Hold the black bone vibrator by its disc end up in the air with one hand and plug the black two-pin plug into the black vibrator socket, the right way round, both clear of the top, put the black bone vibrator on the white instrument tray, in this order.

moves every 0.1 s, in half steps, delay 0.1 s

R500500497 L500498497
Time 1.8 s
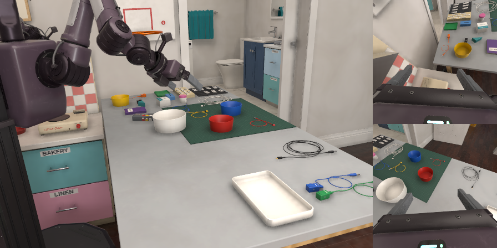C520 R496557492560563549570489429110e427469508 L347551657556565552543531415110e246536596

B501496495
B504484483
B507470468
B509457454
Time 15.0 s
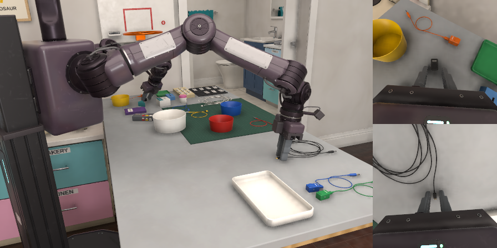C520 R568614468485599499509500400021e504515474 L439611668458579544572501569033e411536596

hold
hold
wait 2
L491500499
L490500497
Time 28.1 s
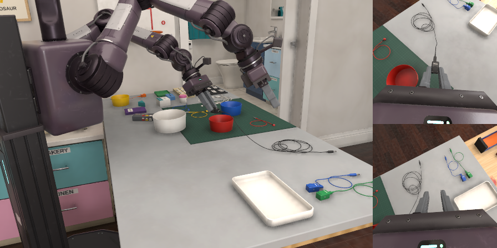C520 R559566459551586493486501401028e462482501 L519585515548579463439500420017e419506573

hold
hold
B499498497
B495490486
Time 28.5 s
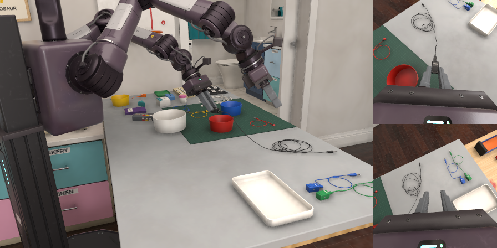C520 R560566458553585494487501401028e462482501 L519585515548579463439500420017e419506573

B488478471
R500500490 B482467456
B477459444
B473454436
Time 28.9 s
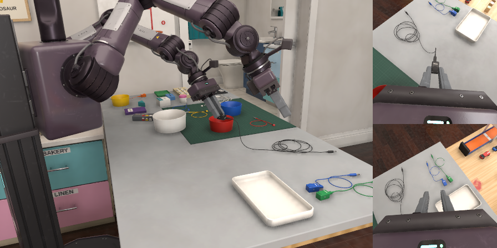C520 R558565428552585488477500403028e465482485 L524584489544579458431500427017e428506560

B472452433
R495496504498500499500 B472453434
B475457439
B479463448
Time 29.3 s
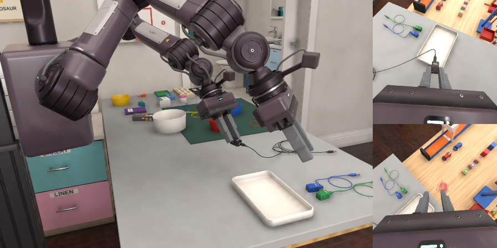C520 R546566369549585478458500409028e467482445 L525585436535580450418500443017e446505526

B484472461
B490482476
hold
hold
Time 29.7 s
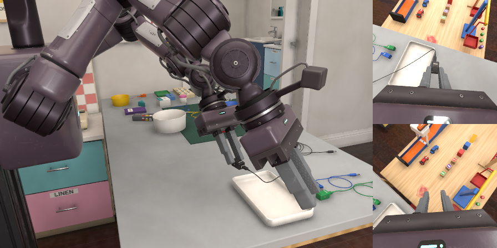C520 R535566340546584473448501414028e463482421 L521584409530580447413500452017e453505504

hold
hold
hold
hold
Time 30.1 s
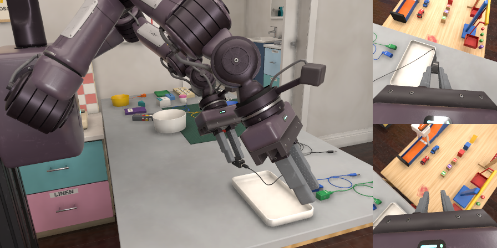C520 R536565342546584472449500414028e463482421 L522585411530579447413500451017e453506504

hold
hold
hold
hold
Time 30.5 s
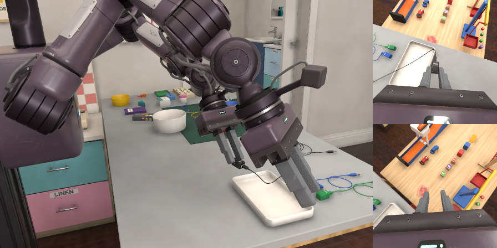C520 R536565342546584472449500414028e464482421 L522584410530579447413500451017e453506503

hold
L502502501500496500500
L507506505500490500500
L514512508498480499500
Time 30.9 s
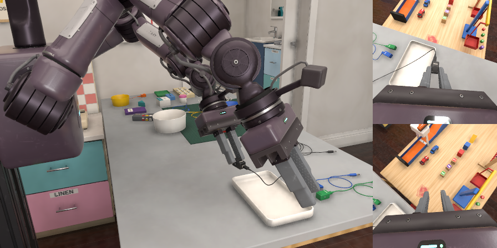C520 R536566342546584473449500414028e464482421 L522585410531579448414500449017e453506503

L522516511498472499500
L525520513498468499500
L528520512498466499500
L526522511501466498500
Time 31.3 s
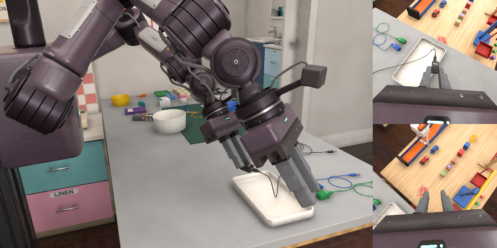C520 R536565342546584473449500414028e464482421 L528589413542579454427499432017e454508502

L525524513501466498500
L527526514498466499500
L527530514498466499500
L524540515498468499500e513546475
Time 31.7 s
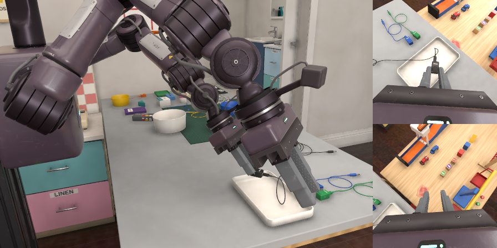C520 R536565342546584473449500414028e464482421 L534595415552578467447499415017e456513497

L519550511498472499500e517564480
L510554507500482500500e514566488
L500548503e510556497
L498534503501500498500e506540502
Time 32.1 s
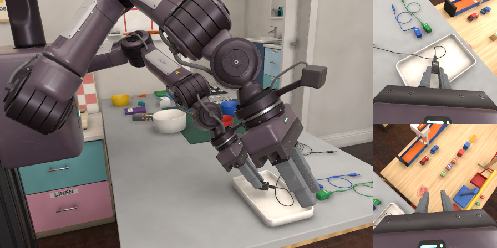C520 R536566342546584473449500414028e464482421 L538607417557578476462499407017e459524493

L498520503e503528502
hold
hold
hold
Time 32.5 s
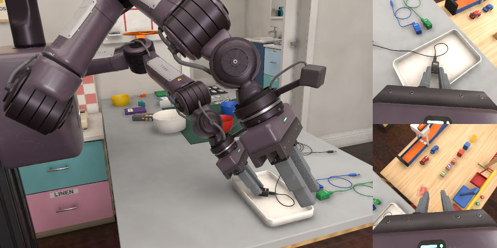C520 R536565342546584473449500414028e464482421 L538610417558578476462500407017e460530494

hold
L499498502500500500500
hold
hold
hold
L497498500500500500519
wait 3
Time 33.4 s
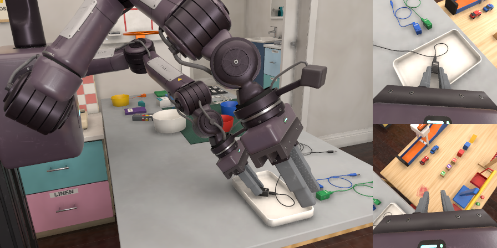C520 R536566342546584473449500414028e464482421 L538610417558578476462499407021e460530494

hold
hold
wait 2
L496492502
L494480501e501504506
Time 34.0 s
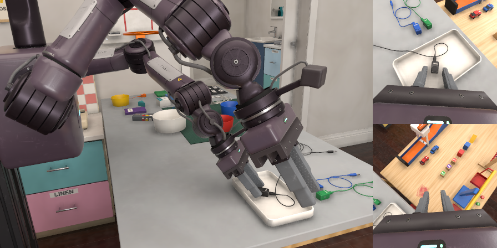C520 R536565342546584473449500414028e464482421 L538610417558578476462499407036e460530493

L490460503e501502516
L483444507e500482517
L471432514
L458428517
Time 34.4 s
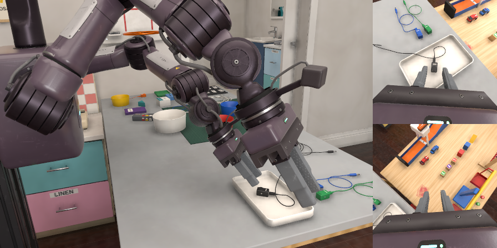C520 R536566342546584473449500414028e463482421 L536601418558578476462499407036e460528497

L457434519
L461446517
L472462512
L483478507
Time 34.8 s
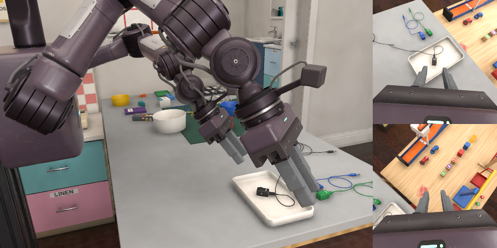C520 R536565342546584473449500414028e464482421 L527587422558578476462499407036e458519505

L489490505
hold
hold
hold
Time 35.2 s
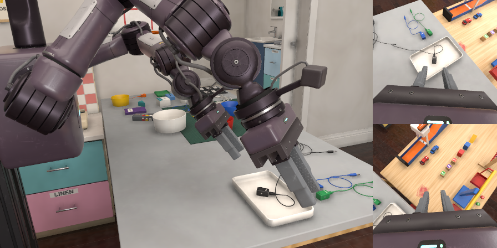C520 R536566342546584473449500414028e464482421 L526586422558578476462499407036e457517506

hold
hold
hold
hold
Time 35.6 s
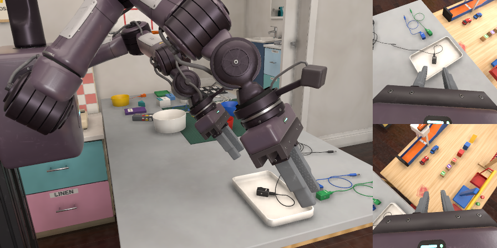C520 R536566342546584473449500414028e464482421 L526586422558578476462499407036e457517506

hold
hold
hold
hold
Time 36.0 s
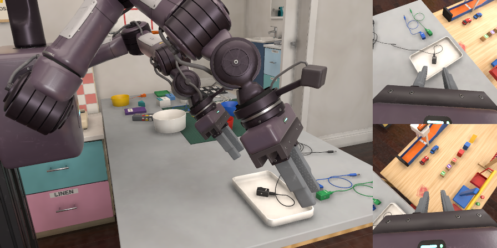C520 R536566342546584473449500414028e464482421 L526586422558578476462499407036e457517506

done
